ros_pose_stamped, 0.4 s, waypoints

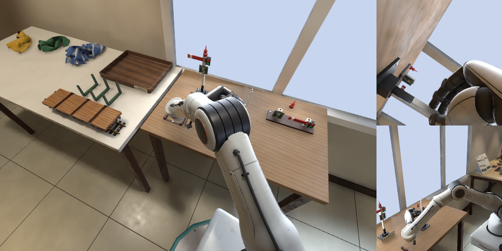R 592 274 135, 12 -99 -2, 99 12 1, 6, tips 20 51 176, 33 78 178, 9 79 177, -15 61 79, -31 59 73. Base. Camera 5 197 738, 52 31 -80, 52 -85 0
pose: {position: {x: 0.5915, y: 0.2739, z: 0.1347}, orientation: {x: 0.477, y: 0.531, z: -0.461, w: 0.527}}
gripper: {position: 0.0059}
thumb: {thumb_x: 0.0204, thumb_y: 0.0513, thumb_z: 0.1761}
index: {index_x: 0.0334, index_y: 0.0782, index_z: 0.1777}
middle: {middle_x: 0.0087, middle_y: 0.0788, middle_z: 0.1773}
ring: {ring_x: -0.0146, ring_y: 0.0608, ring_z: 0.0795}
little: {little_x: -0.0313, little_y: 0.0592, little_z: 0.0726}
base: {forward: 0.0000, left: 0.0000, turn_left: 0.000}

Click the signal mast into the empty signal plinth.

pose: {position: {x: 0.5899, y: 0.2729, z: 0.1239}, orientation: {x: 0.477, y: 0.533, z: -0.462, w: 0.525}}
gripper: {position: 0.0000}
thumb: {thumb_x: 0.0236, thumb_y: 0.0774, thumb_z: 0.1666}
index: {index_x: 0.0309, index_y: 0.0657, index_z: 0.1729}
middle: {middle_x: 0.0080, middle_y: 0.0675, middle_z: 0.1711}
ring: {ring_x: -0.0150, ring_y: 0.0613, ring_z: 0.0791}
little: {little_x: -0.0301, little_y: 0.0589, little_z: 0.0735}
base: {forward: -0.0004, left: 0.0008, turn_left: 0.000}
